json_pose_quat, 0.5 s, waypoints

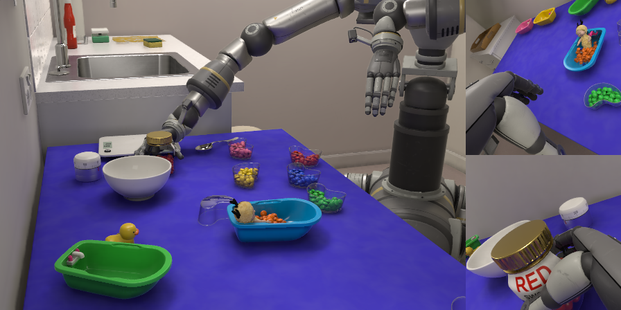R 607 -608 43, 76 53 -37, 57 -82 0, 81, tips 13 -11 103, 18 89 104, 3 90 105, -11 90 102, -24 88 86. L 586 -118 214, 0 0 -100, -100 0 0, 81, tips 13 10 103, 18 -89 104, 3 -89 105, -11 -90 102, -24 -88 86. Camera 1684 -51 473, -89 -31 -33, -33 95 1
{"right": {"position": [0.607, -0.608, 0.043], "rotation": [0.168, -0.788, -0.249, -0.537], "gripper": 0.081, "thumb": [0.013, -0.011, 0.103], "index": [0.018, 0.089, 0.104], "middle": [0.003, 0.090, 0.105], "ring": [-0.011, 0.090, 0.102], "little": [-0.024, 0.088, 0.086]}, "left": {"position": [0.586, -0.118, 0.214], "rotation": [0.000, -0.707, 0.707, -0.002], "gripper": 0.081, "thumb": [0.013, 0.010, 0.103], "index": [0.018, -0.089, 0.104], "middle": [0.003, -0.089, 0.105], "ring": [-0.011, -0.090, 0.102], "little": [-0.024, -0.088, 0.086]}}

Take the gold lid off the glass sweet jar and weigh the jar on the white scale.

{"right": {"gripper": 0.074, "thumb": [0.013, -0.001, 0.104], "middle": [0.003, 0.080, 0.105], "ring": [-0.010, 0.080, 0.102], "little": [-0.024, 0.082, 0.089]}}
